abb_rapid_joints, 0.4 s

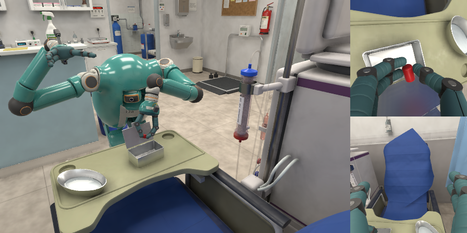R joints 42 81 59 140 -109 85 -48, 431 -348 455, 99 11 -7, 11 -99 -2, 126, tips 0 -75 146, 12 74 147, -12 74 147. L joints 102 24 -46 95 -119 91 -19, 525 -133 119, 26 -40 -88, -22 -91 35, 11, tips 0 15 145, 12 -11 145, -12 -15 147. Torso joints 345. Camera 1307 -485 594, -76 50 -42, 55 84 -1
T_ROB_R: MoveAbsJ [42.4,80.6,59.0,139.7,-108.5,85.3,-48.0], vmax, fine, tool0;
T_ROB_R: g_MoveTo 126.1;
T_ROB_R: Set_thumb [0.0,-74.9,145.6];
T_ROB_R: Set_index [11.5,73.6,146.7];
T_ROB_R: Set_middle [-11.5,73.6,146.7];
T_ROB_L: MoveAbsJ [101.6,23.9,-46.3,95.3,-119.0,90.7,-18.8], vmax, fine, tool0;
T_ROB_L: g_MoveTo 10.7;
T_ROB_L: Set_thumb [0.0,14.6,145.1];
T_ROB_L: Set_index [11.5,-11.3,145.4];
T_ROB_L: Set_middle [-11.5,-15.1,146.5];
Set_torso [345.4];

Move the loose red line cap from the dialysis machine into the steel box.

T_ROB_L: MoveAbsJ [107.2,17.0,-52.9,81.8,-118.1,95.5,-22.0], vmax, fine, tool0;
T_ROB_L: g_MoveTo 0.0;
T_ROB_L: Set_thumb [0.0,11.1,144.1];
T_ROB_L: Set_index [11.5,-9.3,145.4];
T_ROB_L: Set_middle [-11.5,-10.1,145.8];
